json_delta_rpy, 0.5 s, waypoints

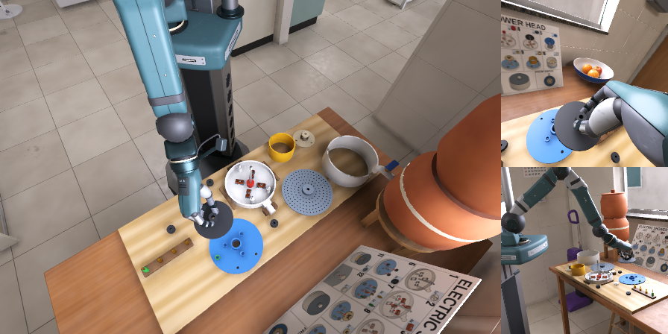R 555 291 178, 2 42 -91, 100 -3 1, 5, tips 15 34 124, 15 64 125, 7 44 64. Base. Camera 732 419 748, -51 -10 -86, -23 97 2

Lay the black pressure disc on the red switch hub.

{"arm": {"position": {"x": -138.7, "y": 42.9, "z": 0.0}, "rotation": {"roll": 0.1, "pitch": 0.4, "yaw": 11.9}, "grip": 0.00, "thumb": {"thumb_x": 2.0, "thumb_y": 14.7, "thumb_z": -4.9}, "index": {"index_x": 2.3, "index_y": -15.8, "index_z": -5.0}, "middle": {"middle_x": 0.0, "middle_y": 0.7, "middle_z": -0.8}}}
